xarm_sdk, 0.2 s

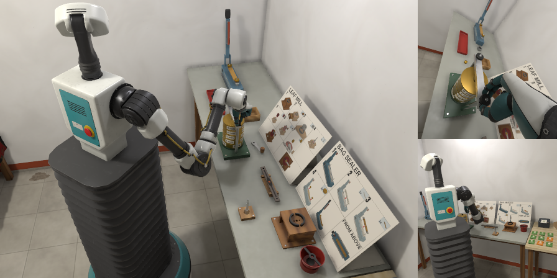R 496 -306 220, 0 0 -100, 98 20 0, 23, tips 15 28 124, 24 66 126, 6 66 125, -10 40 64, -21 39 58. Base. Camera -682 -882 1215, 65 40 -65, 53 -85 0
arm.set_servo_cartesian([496.3, -305.9, 220.5, 180.0, -0.2, 101.8])
arm.set_gripper_position(205)
arm.move_thumb(14.6, 27.9, 123.9)
arm.move_index(24.4, 65.9, 125.7)
arm.move_middle(6.2, 66.1, 125.3)
arm.move_ring(-10.1, 40.1, 63.8)
arm.move_little(-21.0, 39.3, 58.0)
base.move(0.0, 0.0, 0.0)

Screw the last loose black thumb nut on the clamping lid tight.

arm.set_servo_cartesian([497.5, -305.9, 220.9, 179.9, 0.2, 74.3])
arm.set_gripper_position(72)
arm.move_thumb(16.1, 37.1, 121.6)
arm.move_index(22.3, 58.1, 123.6)
arm.move_middle(6.2, 59.7, 123.2)
arm.move_ring(-10.1, 40.1, 60.8)
arm.move_little(-20.4, 39.3, 56.4)
base.move(0.0, -0.1, 0.0)
